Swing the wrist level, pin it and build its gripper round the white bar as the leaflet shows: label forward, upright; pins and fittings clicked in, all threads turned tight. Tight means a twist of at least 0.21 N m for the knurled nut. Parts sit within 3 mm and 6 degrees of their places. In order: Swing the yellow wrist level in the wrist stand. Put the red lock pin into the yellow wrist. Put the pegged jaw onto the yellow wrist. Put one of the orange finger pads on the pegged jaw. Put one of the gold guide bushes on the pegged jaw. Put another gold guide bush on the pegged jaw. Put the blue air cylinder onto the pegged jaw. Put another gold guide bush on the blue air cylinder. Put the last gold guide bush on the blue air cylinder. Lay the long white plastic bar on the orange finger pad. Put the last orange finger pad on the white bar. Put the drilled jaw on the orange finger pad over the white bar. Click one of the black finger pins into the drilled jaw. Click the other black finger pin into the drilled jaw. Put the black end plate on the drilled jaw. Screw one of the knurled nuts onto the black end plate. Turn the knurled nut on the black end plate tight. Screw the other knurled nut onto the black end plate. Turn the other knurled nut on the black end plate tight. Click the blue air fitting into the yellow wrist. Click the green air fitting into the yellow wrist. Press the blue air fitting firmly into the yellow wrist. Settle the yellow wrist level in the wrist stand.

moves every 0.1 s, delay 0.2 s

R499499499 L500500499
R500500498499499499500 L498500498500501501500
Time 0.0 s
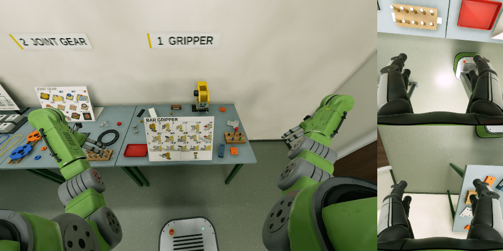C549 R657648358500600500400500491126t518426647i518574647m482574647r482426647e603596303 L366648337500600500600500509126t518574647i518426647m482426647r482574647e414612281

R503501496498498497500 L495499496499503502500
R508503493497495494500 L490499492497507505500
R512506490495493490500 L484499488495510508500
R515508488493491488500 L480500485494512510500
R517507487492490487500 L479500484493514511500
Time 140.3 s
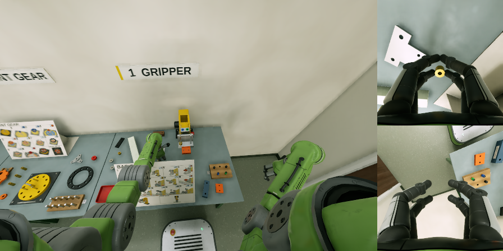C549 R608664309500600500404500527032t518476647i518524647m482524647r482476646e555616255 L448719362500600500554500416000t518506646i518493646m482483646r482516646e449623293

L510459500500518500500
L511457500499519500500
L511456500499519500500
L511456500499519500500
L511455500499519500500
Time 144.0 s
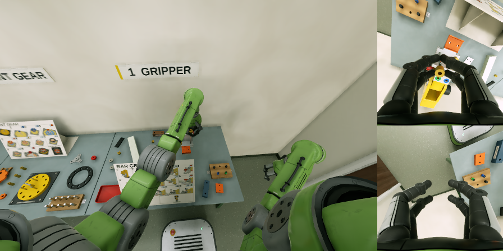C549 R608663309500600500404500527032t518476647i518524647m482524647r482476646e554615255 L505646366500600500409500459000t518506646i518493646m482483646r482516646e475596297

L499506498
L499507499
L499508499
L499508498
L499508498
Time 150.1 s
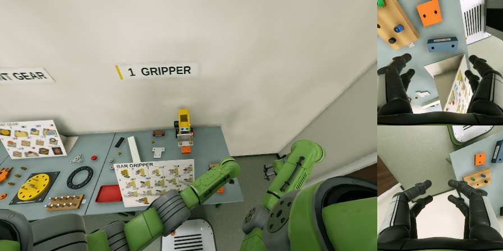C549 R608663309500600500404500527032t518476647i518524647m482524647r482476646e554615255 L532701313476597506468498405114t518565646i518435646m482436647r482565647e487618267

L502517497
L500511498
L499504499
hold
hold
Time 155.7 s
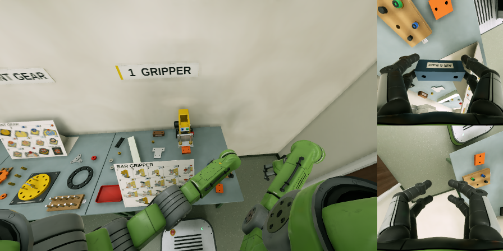C549 R608664309500600500404500527032t518476647i518524647m482524647r482476646e554615255 L533690326478597514447500415082t518549647i518451646m482445646r482555646e487617269

L498449525500516500500m500545494r500456494
L497449524501515501500r500455494
L496449525501515501500
L493451525500516501500r500454493
L487455527500518500500
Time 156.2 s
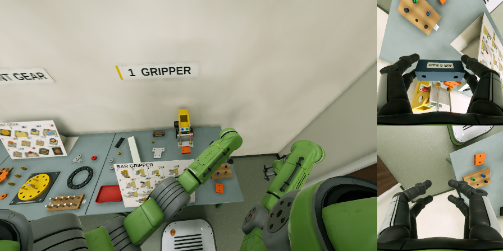C549 R608664309500600500404500527032t518476647i518524647m482524647r482476646e554615255 L531663340483596520425500434082t518549647i518451646m482446646r482555646e486610274

L478460529500518500500
L468469529500518500500
L460478529501518500500
L453488527501518501500
L451494525501517501500
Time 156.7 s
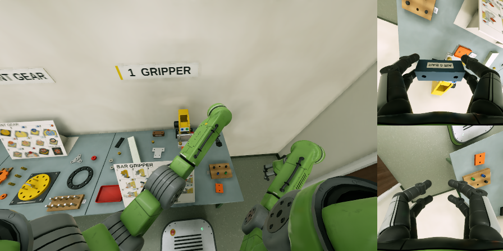C549 R607664309500600500404500527032t518476647i518524647m482524647r482476646e554615255 L521643355490597524408500462082t518549647i518451646m482445646r482555646e482603281

L453498522500515500500
L458499520500513500500
L470501514501509501500
Re500499501 L483502507501505501500e493508504
L492504502
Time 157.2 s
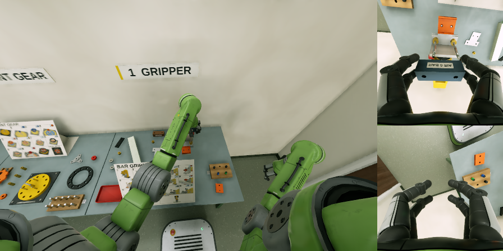C549 R608664309500600500404500527032t518476647i518524647m482524647r482476646e555615255 L498642368498597526401500489082t518549647i518451646m482445646r482555646e471606285

L497504499
hold
hold
hold
L499499499
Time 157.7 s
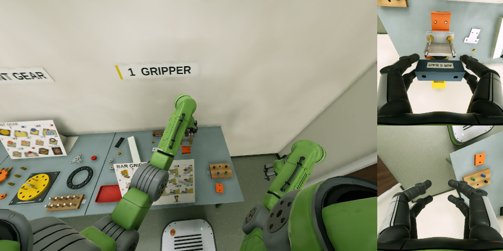C549 R608663309500600500404500527032t518476647i518524647m482524647r482476646e554615255 L495643370497596526400500492082t518549647i518451646m482445646r482555646e468608286

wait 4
L500498492
L500498487
L500499486
L500501487500500499500
L500504492
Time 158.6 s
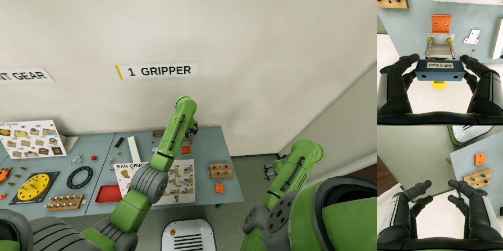C549 R608663309500600500404500527032t518476647i518524647m482524647r482476646e554615255 L495643367498596527400500492082t518549647i518451646m482445646r482555646e468609283

L500505497
L499506499
L499505499
L499507499
L499507498
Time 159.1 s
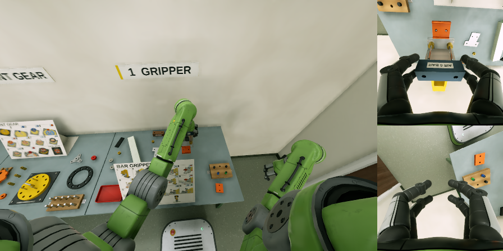C549 R608663309500600500404500527032t518476647i518524647m482524647r482476646e554615255 L496645365498596526400501492082t518549647i518451646m482445646r482555646e468611281

L499508498
L499507498
L499506499
L499505499
hold
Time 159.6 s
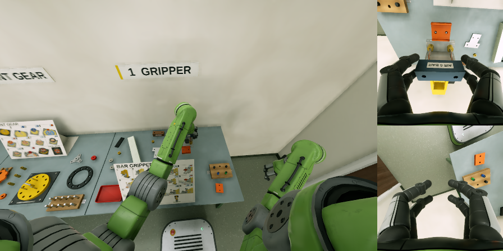C549 R608663309500600500404500527032t518476647i518524647m482524647r482476646e554615255 L496650364498596526400501492082t518549647i518451646m482445646r482555646e467613280

hold
hold
hold
hold
L499507498
L499515499
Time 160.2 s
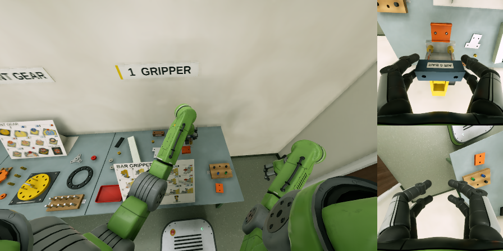C549 R608663309500600500404500527032t518476647i518524647m482524647r482476646e554615255 L496652365498596526400500492082t518549647i518451646m482445646r482555646e467613280

L499525499
L499529499
L499528498
L499521498
L499514498
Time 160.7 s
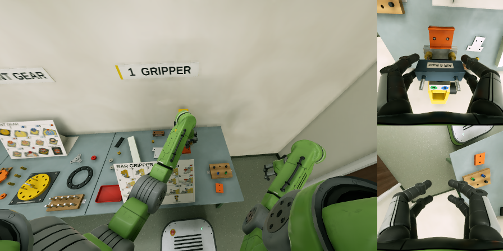C549 R608663309500600500404500527032t518476647i518524647m482524647r482476646e554615255 L496663365498597526400500492082t518549647i518451646m482445646r482555646e467617279

L499508498
hold
hold
hold
hold
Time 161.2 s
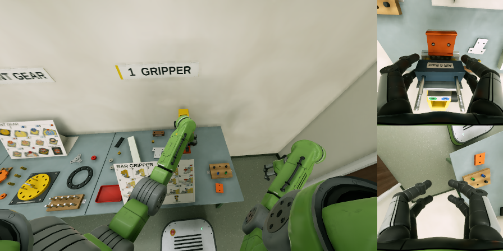C549 R608663309500600500404500527032t518476647i518524647m482524647r482476646e554615255 L496669365498596526400500492082t518549647i518451646m482445646r482555646e466620278

hold
Lt500508499i500492500m500538497r500461497
Lt500514500i500486500m500533501r500467501
Lt500514500i500482500m500526505r500474505
Lt500515500i500484500m500520507r500480507
Lm500517506r500483506
Lm500513505r500486505
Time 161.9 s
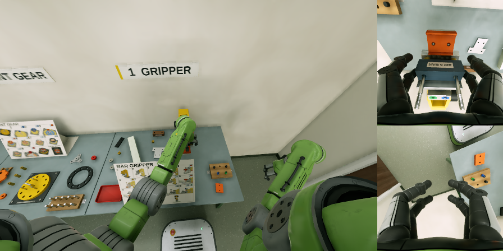C549 R608663309500600500404500527032t518476647i518524647m482524647r482476646e554615255 L496668365498596527400500492114t518564647i518435647m482445649r482555649e466620278

Lm500510503r500489503
Lm500507501r500493501
Lm500504500r500496500
Lm500501499r500499500
Lm500498498r500502499
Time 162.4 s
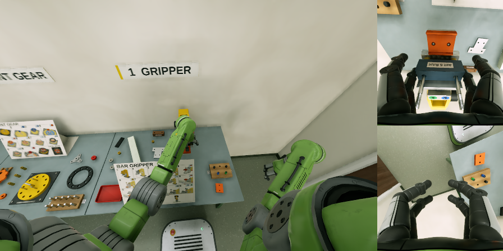C549 R608663309500600500404500527032t518476647i518524647m482524647r482476646e554615255 L496668365498596527400501492126t518572647i518428647m482444653r482556652e466620278

Lm500495498r500505498
Lm500493497r500507497
Lm500489497r500512496
Lm500490497r500511496
L499496499m500492497
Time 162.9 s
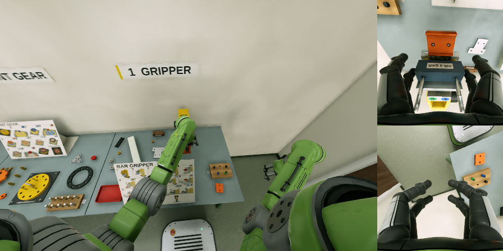C549 R608663309500600500404500527032t518476647i518524647m482524647r482476646e554615255 L496669365498596526400500492126t518572647i518428647m482438650r482562650e466620278

L499491499
L499483502m500498499
L499474508499498500500
L498471519497496499500
L496475531494493499500
